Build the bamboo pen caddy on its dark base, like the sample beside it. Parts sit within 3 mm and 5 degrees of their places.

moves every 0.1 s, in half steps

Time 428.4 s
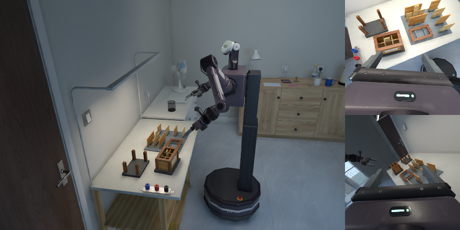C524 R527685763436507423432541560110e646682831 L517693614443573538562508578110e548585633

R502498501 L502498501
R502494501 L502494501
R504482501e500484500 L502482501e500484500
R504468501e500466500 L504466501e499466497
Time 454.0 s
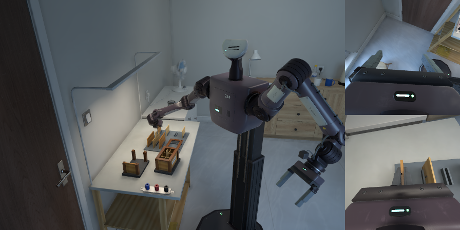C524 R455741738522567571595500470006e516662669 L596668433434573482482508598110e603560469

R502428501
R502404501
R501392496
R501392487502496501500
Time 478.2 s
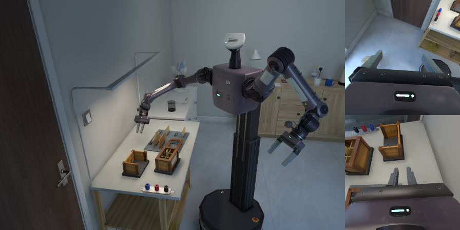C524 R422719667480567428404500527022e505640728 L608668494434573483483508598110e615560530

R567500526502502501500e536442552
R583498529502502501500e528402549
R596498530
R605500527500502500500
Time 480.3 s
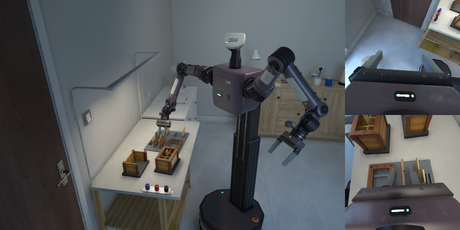C524 R461736678478568430404500530033e511618738 L608668494434573483483508598110e615560530

R499536487
R499528491
R500518496
R501506498
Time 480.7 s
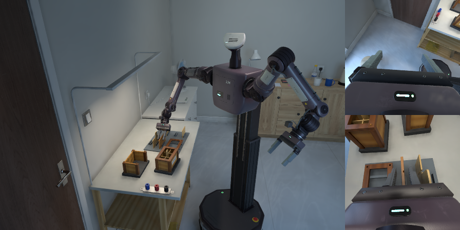C524 R460741676478568430404500530033e513626738 L608668494434573483483508598110e615560530

hold
R502498501500500500467
hold
hold
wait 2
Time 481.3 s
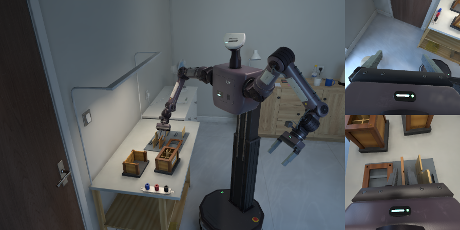C524 R460741676478568430404500530017e513627738 L608668494434573483483508598110e615560530

hold
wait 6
R501498503
hold
R499498502
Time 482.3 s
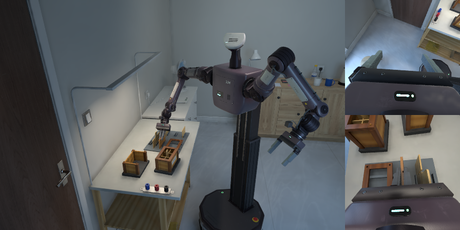C524 R460741676478568430404500530007e513627738 L608668494434573483483508598110e615560530

hold
hold
R502496501
R502480501
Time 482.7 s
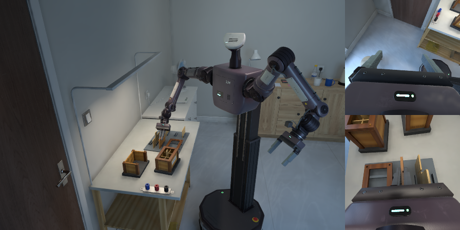C524 R460741676478568430404500530007e513627738 L608668494434573483483508598110e615560530

R502460501
R502430501
R503406499
R501394496
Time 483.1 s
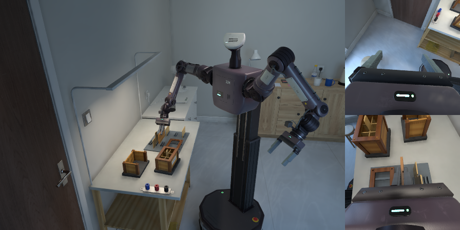C524 R460727676478568430405500530007e510611737 L608668494434573483483508598110e615560530

R498394489499500502500
R488408459500500504500
R475430424502498507500
R467458400505498510500
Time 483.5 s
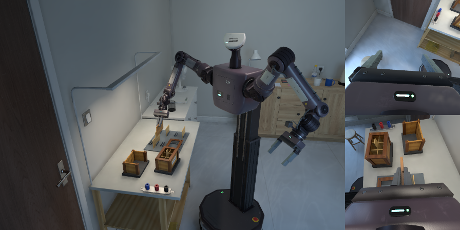C524 R457708667476568431404497529007e509594733 L608668494434573483483508598110e615560530

R463480390505498510500
R467492400505498510500
R471496414505498510500
R472498423503498510500
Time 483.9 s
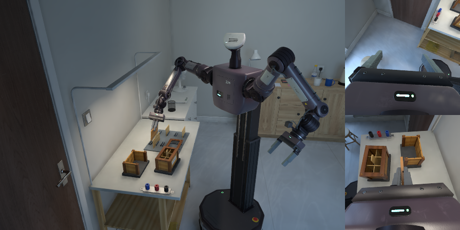C524 R449705645472569433405488527007e509610736 L608668494434573483483508598110e615560530

R472498423503498510500e518664498
R472498415503498508500e500650466
R472498404503498508500e484628440
R469502396505498510500e470606420
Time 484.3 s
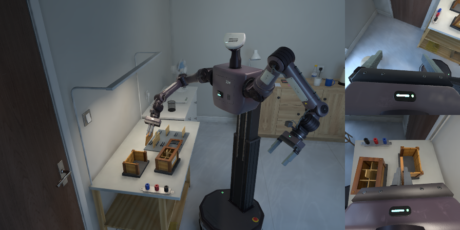C524 R443705629469568434405482526007e509642730 L608668494434573483483508598110e615560530

R470510399505498510500e469584413
R474518415503498510500
R485526445502498507500
R496528477
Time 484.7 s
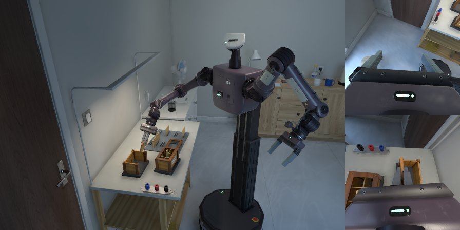C524 R436710607465568436406474523007e504656714 L608668493434573483483508598110e615560530

R501522498
hold
R500502504
hold
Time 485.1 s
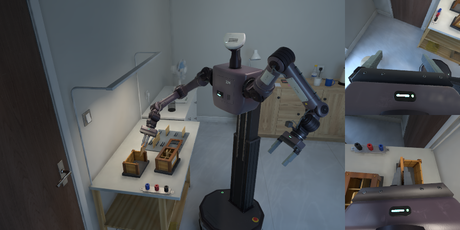C524 R436713607465568435406474524007e504657713 L609668494434573483483508598110e615560530

hold
R495498485
R488498470
R486502465500502500500
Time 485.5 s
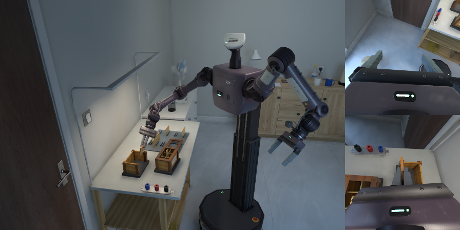C524 R434713603465568435406474524007e503659710 L608668494434573483483508598110e615560530

R487506467
R491506477
R495508490
R501514498
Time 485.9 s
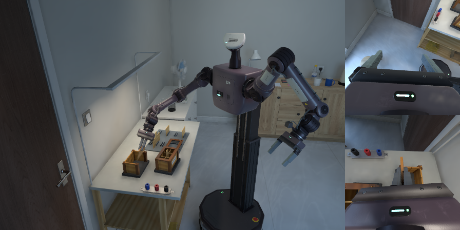C524 R432715598464568436407474525007e501661704 L608668493434573483483508598110e615560530

R501518503
R501516503
R501512503
R501508503
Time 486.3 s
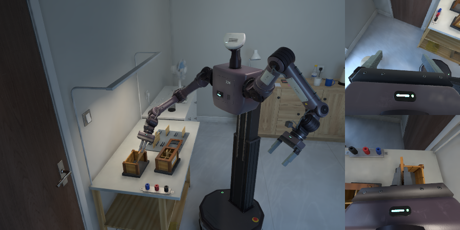C524 R432718598464568436407474525007e502662703 L608668494434573483483508598110e615560530

R502506501
R502504501
R500502500
R499504502499500497500
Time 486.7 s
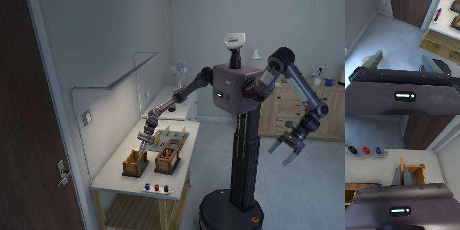C524 R432719597464568436407474525007e502662703 L608668494434573483483508598110e615560530

R499506502498500495500
R494506504497502486500
R492506505493502478500
R487504506492500476500
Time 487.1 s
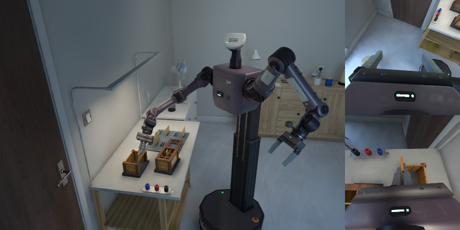C524 R431720598470568433405484526007e500662700 L609668494434573483483508598110e615560530

R489504507491500477500
R491504507494502483500
R493504506495500490500
R496502505498500495500
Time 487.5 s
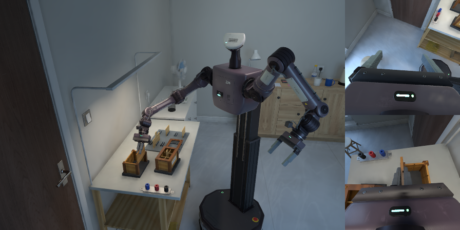C524 R428722599480568430403499526007e498661696 L608668494434573483483508598110e615560530

hold
hold
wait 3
R499498504
hold
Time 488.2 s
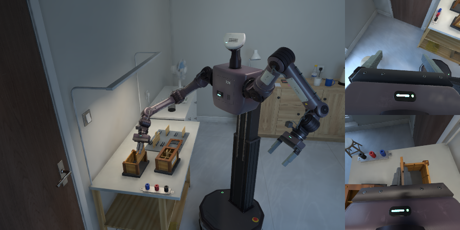C524 R428722599481568429403500526007e498661696 L608668494434573483483508598110e615560530

hold
R499512504
R499526502
R501542503
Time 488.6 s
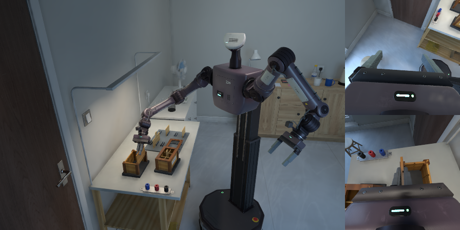C524 R428724599481568429403500526007e498661695 L609668494434573483483508598110e615560530

R501550503
R499550502
R499546502
R500534504
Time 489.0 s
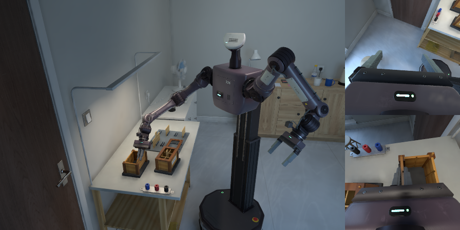C524 R428736599481568429403500526007e498664690 L608668494434573483483508598110e615560530

R500522504
R499510502
hold
hold
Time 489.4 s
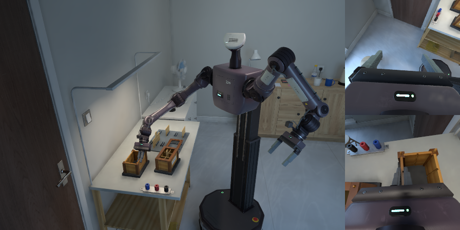C524 R428739599481568429403500526007e498664689 L609668494434573483483508598110e615560530

hold
R499500502500500500514
hold
hold
hold
